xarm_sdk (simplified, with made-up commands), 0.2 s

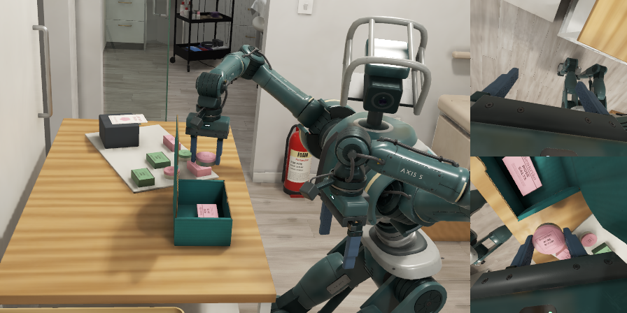R 433 -140 978, 0 -1 -100, 94 -34 0, 55. L 281 394 1032, 0 0 -100, 0 -100 0, 110. Base. Camera 749 1290 1639, -25 -88 -40, -97 23 8
right.set_servo_cartesian([432.9, -140.0, 978.2, 179.8, 0.6, 70.3])
right.set_gripper_position(426)
left.set_servo_cartesian([281.4, 393.6, 1032.1, -180.0, 0.0, 0.0])
left.set_gripper_position(850)
base.move(0.0, 0.0, 0.0)

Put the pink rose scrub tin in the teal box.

right.set_servo_cartesian([441.3, -76.5, 978.2, 180.3, 0.4, 77.2])
right.set_gripper_position(411)
left.set_servo_cartesian([281.5, 393.7, 1031.9, -180.0, 0.0, 0.0])
base.move(0.2, 0.1, 0.0)
